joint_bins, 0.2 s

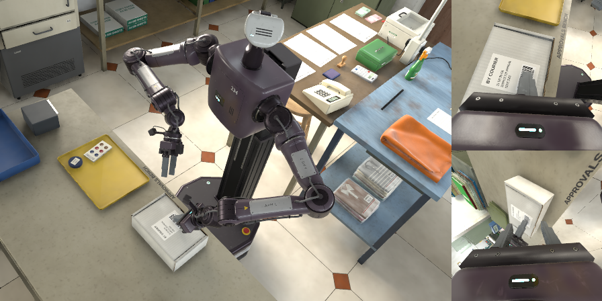R joints 63 38 -78 128 -53 -38 34, 403 60 177, 41 56 -72, -70 -31 -64, 60. L joints 50 76 -72 112 -42 10 -131, 442 204 89, 22 -61 -76, -94 -33 -1, 0. Torso joints 729. Base. Camera 930 785 1364, -50 -45 -74, -79 58 18

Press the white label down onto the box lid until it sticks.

128 127 128 127 128 128 127 138 128 128 128 128 128 128 128 1 128 128 128 128
